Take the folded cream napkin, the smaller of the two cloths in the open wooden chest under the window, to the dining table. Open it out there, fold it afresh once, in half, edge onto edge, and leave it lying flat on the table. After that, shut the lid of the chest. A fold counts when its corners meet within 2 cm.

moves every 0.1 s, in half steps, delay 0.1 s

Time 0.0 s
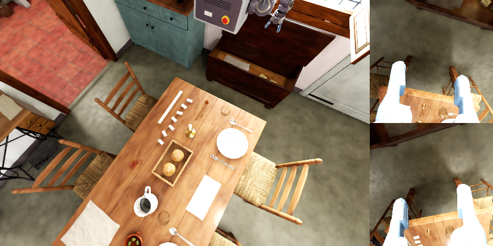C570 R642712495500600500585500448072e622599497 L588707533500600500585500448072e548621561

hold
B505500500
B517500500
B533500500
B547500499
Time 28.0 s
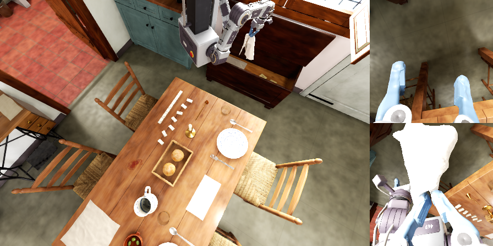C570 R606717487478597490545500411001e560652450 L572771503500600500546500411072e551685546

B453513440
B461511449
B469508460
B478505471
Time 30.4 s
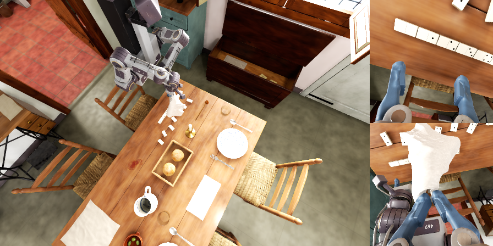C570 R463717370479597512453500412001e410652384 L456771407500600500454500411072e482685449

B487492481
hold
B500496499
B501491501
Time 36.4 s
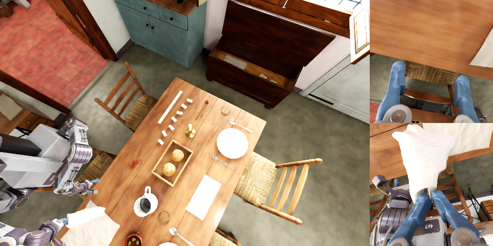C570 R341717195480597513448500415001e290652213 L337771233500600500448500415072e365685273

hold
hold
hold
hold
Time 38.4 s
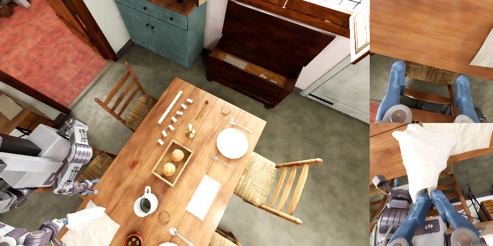C570 R341717195480597513448500415001e290652213 L337771233500600500448500415072e365685273

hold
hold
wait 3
R502500501500506500500 L506498501497504498500
R503500502500514500500 L512496502492510498496
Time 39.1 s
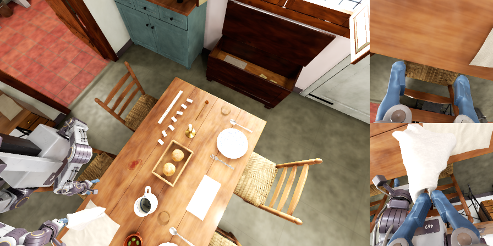C570 R341717195480597513448500415001e290652213 L337771233500600500448500415072e365685273

R506500506500530500500 L527494506482518495500
R509500508500544500500 L538490510474528492493
R511500509500558500500 L549488514467536490500
R515500511500566500500 L556484516460542489497
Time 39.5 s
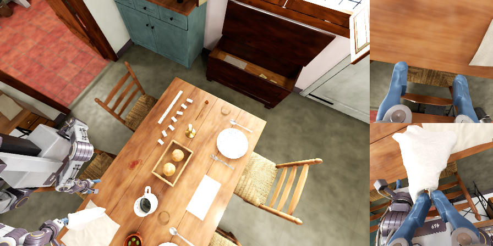C570 R342717196481597515438500422001e289652211 L340770233502600493442495419065e368683276

R516500512500572500500 L560484516459544488500
R516498512500574500500 L562482517457546487497
R516498512500574500500 L562482517457546487500
R517498510501574498500 L562482517457546487496
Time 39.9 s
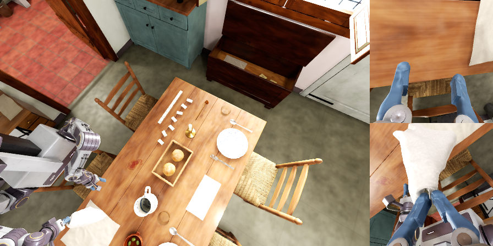C570 R344717197488597521414500449001e287653206 L349767236504596471424484437059e376681289

R517500510500574500500 L559482513457546487500
R517500510500576500500 L555482508455546486500
R516500509500576500500 L548480497455546486500
R516498509500576500500 L538480485455546486496e535568608
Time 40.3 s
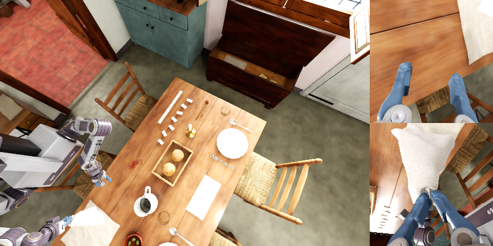C570 R347717199497597524401500487001e284653202 L359765238500586449410478462055e385685308

R516498509500574500500 L531480474457546487500
R516498509500574500500 L528480468455546486497
R516500509500574500500 L527480465455546486500
R516500509500574500500 L526480462455546486500
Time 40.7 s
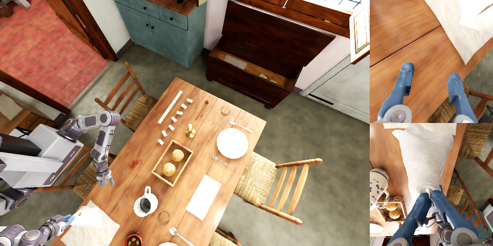C570 R349717200507597523404500527001e281653199 L364762235491573432403479491048e389695322

R517500507500574500500 L525480461455548486500
R517498507498574499500 L522478462454548488496
R517500507498570499500 L520480465457544487500
R514500508500564500500 L518482469460540489500
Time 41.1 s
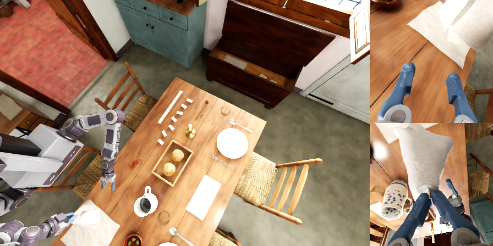C570 R352717202515597519422500562001e279654198 L368758229477556421403488519045e391702327

R510500506500552500500 L514486476468532491500
R508500502500538500500 L510490483476522493500
L506494490486514497500
R502500501
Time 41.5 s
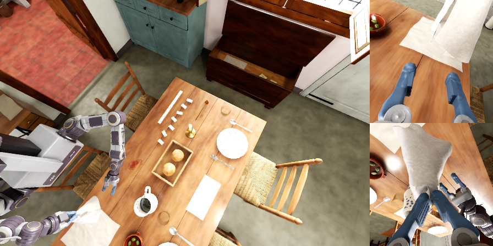C570 R354717203520597513444500583001e279654198 L370756225464543417408498539044e391706326

R500500500500504500500
hold
hold
hold
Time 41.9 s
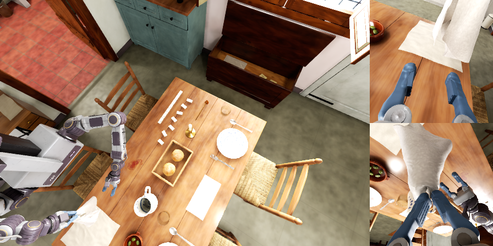C570 R354717203521597512448500585001e279654198 L371756224462541417409500542044e391707326

hold
hold
hold
hold
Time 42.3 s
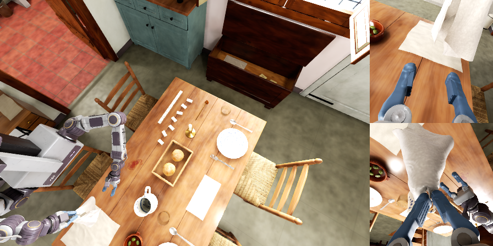C570 R354717203521597512448500586001e279654198 L371756224462541417409500542044e391707326

hold
hold
hold
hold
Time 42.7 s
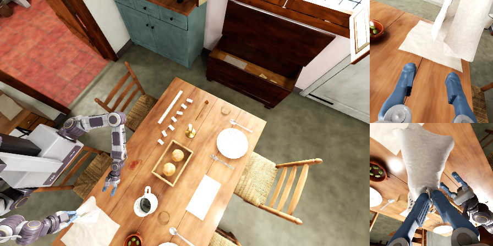C570 R354717203521597512448500585001e279654198 L371756224462541417409500542044e391707326

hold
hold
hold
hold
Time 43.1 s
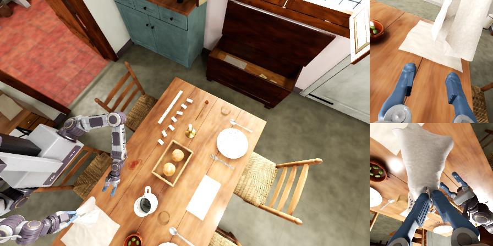C570 R354717203521597512448500585001e279654198 L371756224462541417409500542044e391707326

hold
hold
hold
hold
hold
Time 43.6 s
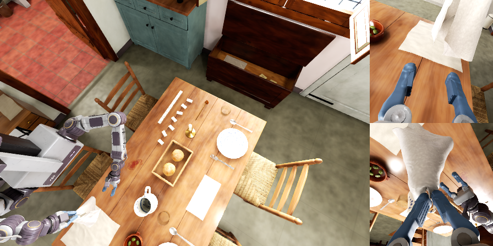C570 R354717203521597512448500585001e279654198 L371756224462541417409500542044e391707326

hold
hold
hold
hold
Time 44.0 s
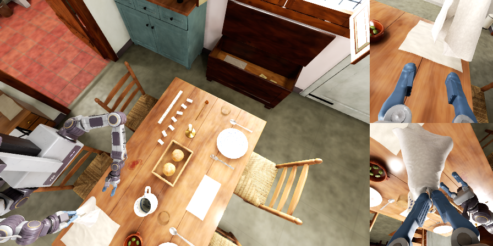C570 R354717203521597512448500585001e279654198 L371756224462541417409500542044e391707326

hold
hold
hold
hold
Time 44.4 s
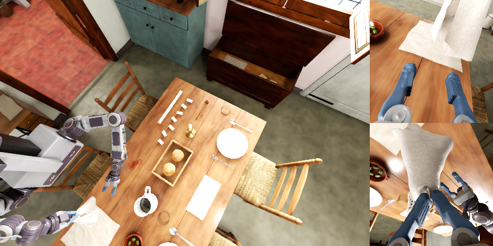C570 R354717203521597512448500585001e279654198 L371756224462541417409500542044e391707326

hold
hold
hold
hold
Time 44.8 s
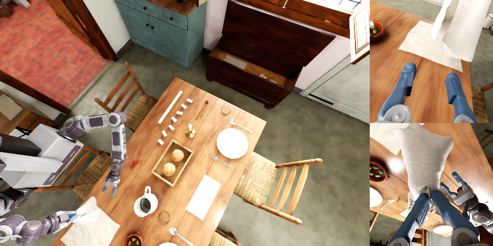C570 R354717203521597512448500585001e279654198 L371756224462541417409500542044e391707326

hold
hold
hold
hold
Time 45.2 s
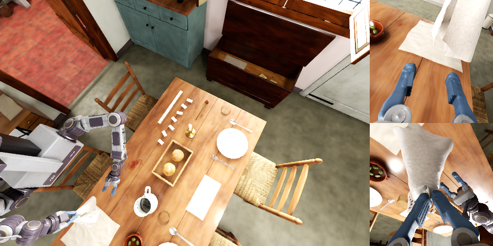C570 R354717203521597512448500585001e279654198 L371756224462541417409500542044e391707326

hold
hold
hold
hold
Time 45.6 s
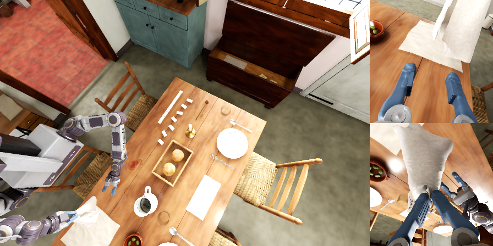C570 R354717203521597512448500585001e279654198 L371756224462541417409500542044e391707326

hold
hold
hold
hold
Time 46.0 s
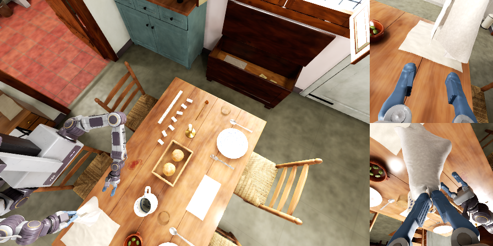C570 R354717203521597512448500585001e279654198 L371756224462541417409500542044e391707326

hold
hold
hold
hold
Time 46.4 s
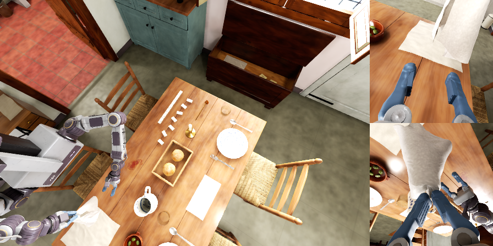C570 R354717203521597512448500585001e279654198 L371756224462541417409500542044e391707326

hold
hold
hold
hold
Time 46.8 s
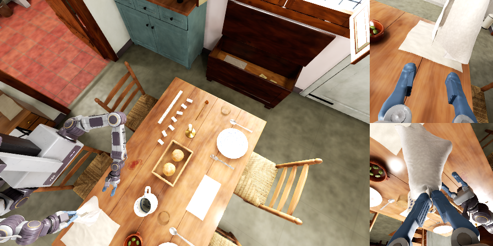C570 R354717203521597512448500585001e279654198 L371756224462541417409500542044e391707326

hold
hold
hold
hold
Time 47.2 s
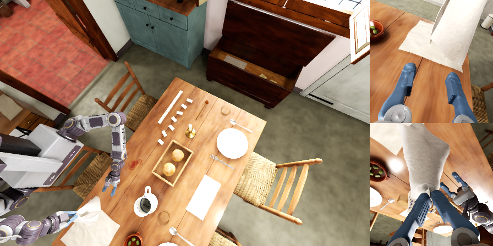C570 R354717203521597512448500585001e279654198 L371756224462541417409500542044e391707326

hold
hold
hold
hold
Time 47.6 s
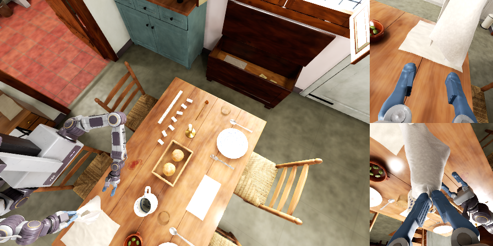C570 R354717203521597512448500585001e279654198 L371756224462541417409500542044e391707326

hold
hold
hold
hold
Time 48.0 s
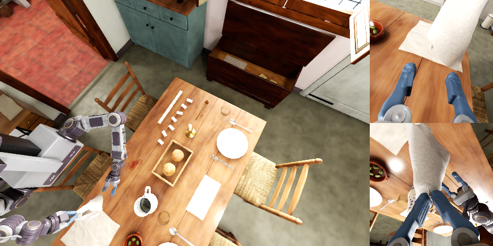C570 R354717203521597512448500585001e279654198 L371756224462541417409500542044e391707326

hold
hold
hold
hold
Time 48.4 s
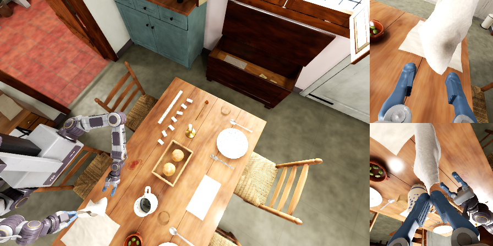C570 R354717203521597512448500585000e279654198 L371756224462541417409500542044e391707326

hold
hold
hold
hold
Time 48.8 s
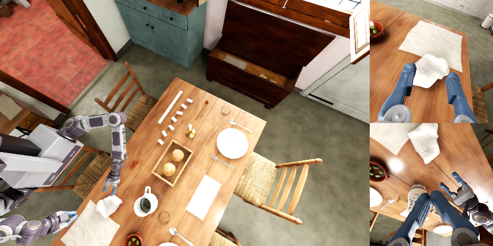C570 R354717203521597512448500585000e279654198 L371756224462541417409500542044e391707326

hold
L500500500505500499500
L500500500512500495503
L499500497519500490500
L499500497
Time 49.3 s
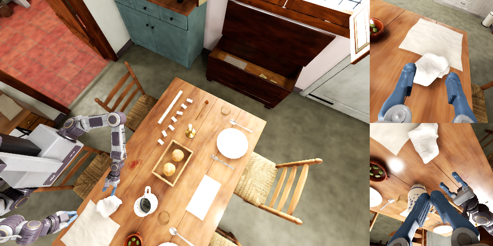C570 R354717203521597512448500585000e279654198 L371756224462543418409500542044e391706325

hold
hold
L500500500503500499500
hold
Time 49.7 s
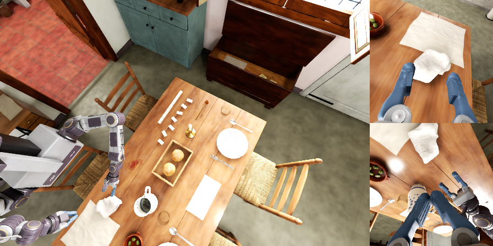C570 R354717203521597512448500585000e279654198 L371756224464549421409500542047e391703324

hold
hold
R500500500500500500510 L500500500504500498500
L500500500510500494503
L499502497522500490500
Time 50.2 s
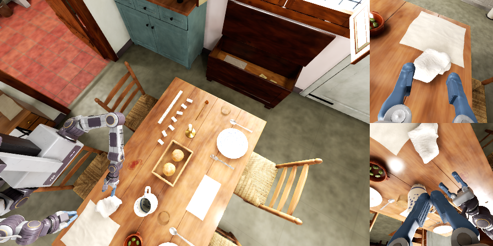C570 R354717203521597512448500585000e279654198 L371756224464550421409500542047e391702323

R500500500500500500516 L499502497534500485505
L500502496541500480500
R500500500500500500509 L502500497547500478503
L502500497548498477500
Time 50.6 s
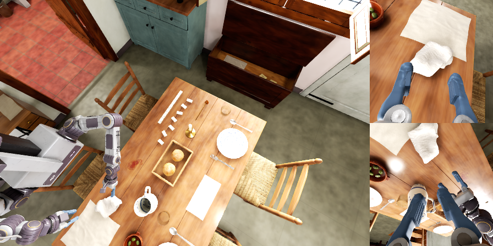C570 R354717203521597512448500586018e279654198 L370756224467563430409500542052e390696318

R500500500500500500512 L502500497551498476500
L502500497551498476500
R500500500500500500512 L501498498551500476504
L501498498548500477500
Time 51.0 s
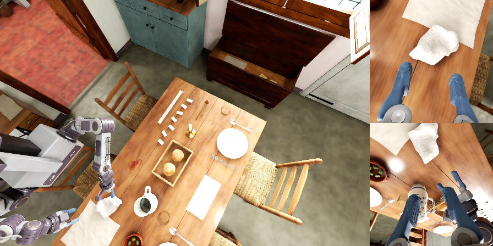C570 R354717203521597512448500586034e279654198 L371756223476583449409500541055e385685307

R500500500500500500506 L501498498545500477500
L501498498538500482500
L501498498529500486500
hold
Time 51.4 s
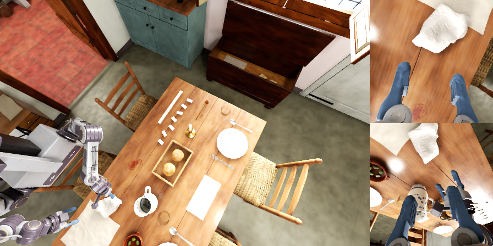C570 R354717203520597512448500586044e279654198 L371756223487595471409500541059e377678294

hold
hold
L500500500
hold
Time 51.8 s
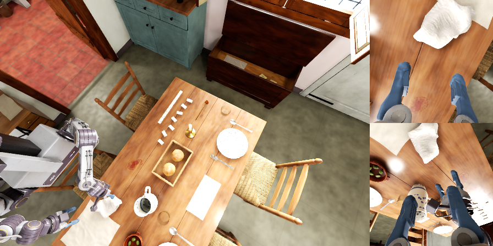C570 R354717203521597512448500586044e279654198 L371756223490597478409500541059e374677290

hold
R498506499500492500500
R494512499500482500500
R488526498497464501500
R481538496497446501500
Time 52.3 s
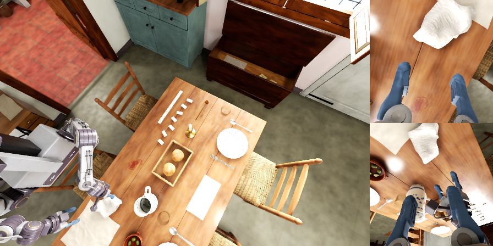C570 R354718203520597513444501583044e279654198 L371756223490597478409500542059e374677290

R478550494496430502500
R473558494496418502500
R472562493495410501500
R470564492495408501500
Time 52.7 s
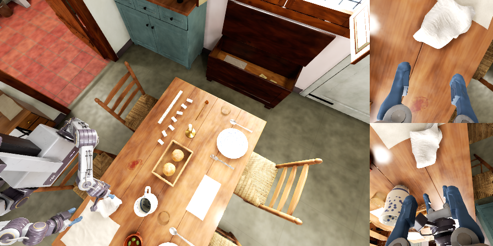C570 R351724202515598516421501562044e280654197 L371756223490597478409500542059e374677290

R468566491495406501500
R468566491494408503500
R470564492494408503500
R470564492494406503500
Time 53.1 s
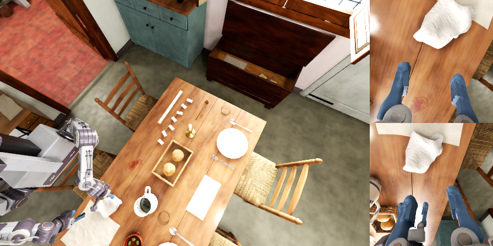C570 R346734201505598518401502517044e284655197 L371756223490597478409500542059e374677290

R473564491495406501500
R475566491496406500500
R477566492497406498500
R482566492498404496500
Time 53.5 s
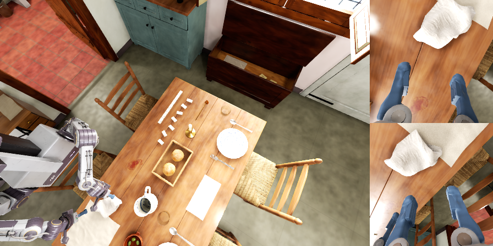C570 R341746199494599515408500462044e291656201 L371756223490597478409500542059e374677290

R485566494496404495500
R486568492496404495500
R488566493497404494500
R488568493497404494500
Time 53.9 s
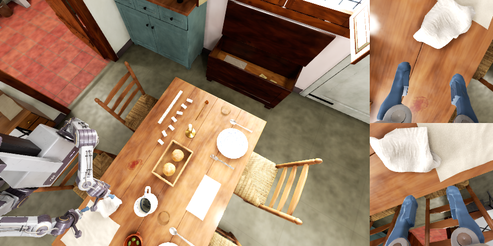C570 R339756198491599509438501421044e298658204 L371756223490597478409500542059e374677290

R488566493497404494500
R488566493497404494500
R490562494496410495500
R490556494498418496500
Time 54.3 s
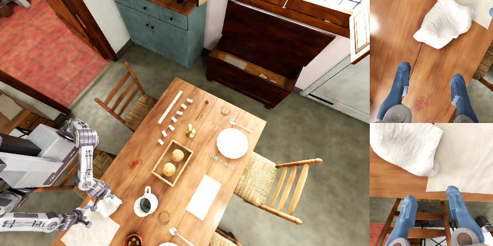C570 R337767197491600503485501401044e306661208 L371756223490597478409500542059e374677290

R493544496498436496500
R495532497499452497500
R497518498499472497500
hold
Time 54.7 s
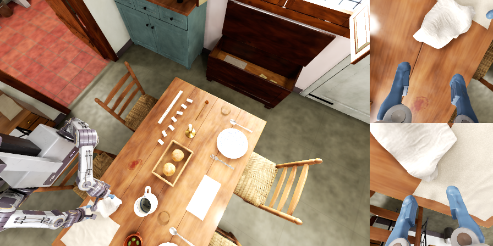C570 R336774196492600499520500402044e311665210 L371756223490597478409500542059e374677290

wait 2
R500500500
hold
R500502500500502500497
R500506500500512500500
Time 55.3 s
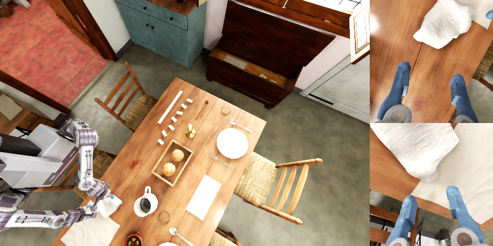C570 R336774196493600498524500403044e312665210 L371756223490597478409500542059e374677290

R500514500500526500493
R500528500500550500500
R497540501500570500494
R497548501500580500500
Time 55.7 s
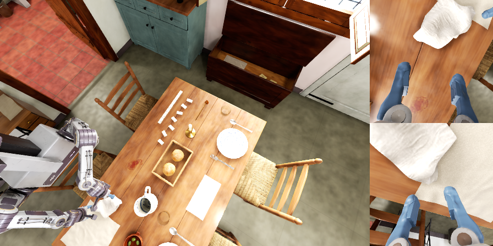C570 R336776196493600499513500401037e313666209 L371756223490597478409500542059e374677290

R497552501500580500500
R498552499500562500500
R498554499498540499500
R498554499498520499500
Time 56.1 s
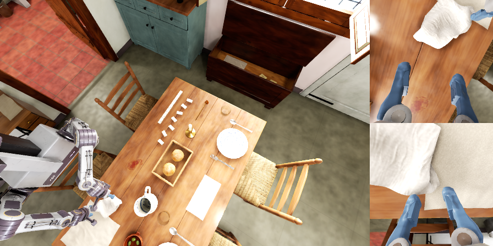C570 R336785196493600502469500405033e316672202 L371756223490597478409500542059e374677290

R500552500
R500544500
R500532500500502500467
R500520500
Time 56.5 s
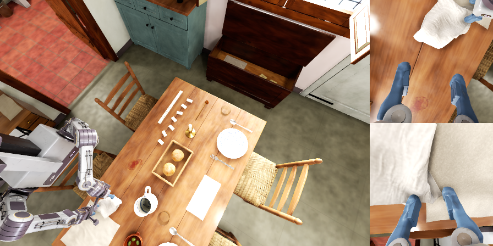C570 R335792196493600502464500407033e320679200 L371756223490597478409500542059e374677290

hold
hold
hold
hold
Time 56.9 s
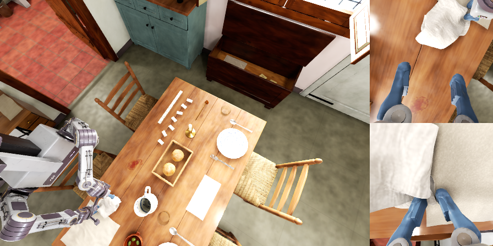C570 R335794196493600502463500407010e321681199 L371756223490597478409500542059e374677290

hold
hold
hold
hold
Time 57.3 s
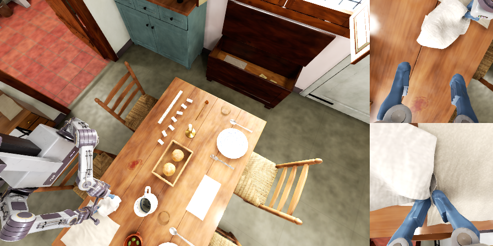C570 R336794196494600502463500407003e321680199 L371756223490597478409500542059e374677290

hold
R500496500
R500486500
R504468500
R506450501501502503500
R511428504502508504500
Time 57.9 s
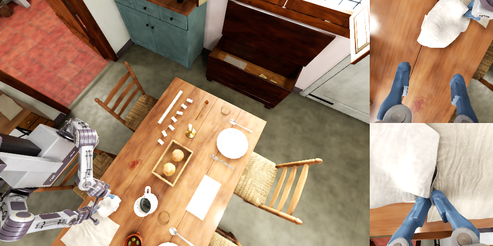C570 R336792196493600502463500407002e320679200 L371756223490597478409500542059e374677290

R515410506502516504500 L500500500496500502500
R520396509502528504500 L499500502490500506500
R524388511502542504500 L500500504482500508495
R530380512504560505500 L500500507473498510500e542522556
